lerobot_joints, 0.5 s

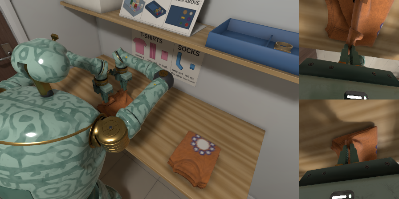R joints 118 25 -94 94 -116 111 57, 549 -94 115, 0 -2 -100, -42 -91 1, 8. L joints 115 6 -86 106 136 -113 112, 414 -40 116, 0 0 -100, -43 -90 0, 8. Torso joints 168. Base. Camera -161 -429 732, 72 17 -67, 27 -96 4
{"right_j1.pos": 118.3, "right_j2.pos": 25.2, "right_j3.pos": -94.0, "right_j4.pos": 94.2, "right_j5.pos": -116.4, "right_j6.pos": 110.7, "right_j7.pos": 57.4, "right_grip.pos": 7, "left_j1.pos": 115.1, "left_j2.pos": 6.5, "left_j3.pos": -86.1, "left_j4.pos": 106.4, "left_j5.pos": 135.7, "left_j6.pos": -112.9, "left_j7.pos": 112.1, "left_grip.pos": 7, "t1.pos": 167.7, "forward.pos": 0.0, "left.pos": 0.0, "turn_left.pos": 0.0}

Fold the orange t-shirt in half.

{"right_j1.pos": 118.2, "right_j2.pos": 18.0, "right_j3.pos": -97.5, "right_j4.pos": 86.6, "right_j5.pos": -116.7, "right_j6.pos": 113.2, "right_j7.pos": 55.5, "right_grip.pos": 6, "left_j1.pos": 109.1, "left_j2.pos": 13.2, "left_j3.pos": -83.8, "left_j4.pos": 110.4, "left_j5.pos": 131.1, "left_j6.pos": -110.1, "left_j7.pos": 107.8, "left_grip.pos": 6, "t1.pos": 167.7, "forward.pos": 0.0, "left.pos": -0.1, "turn_left.pos": 0.0}
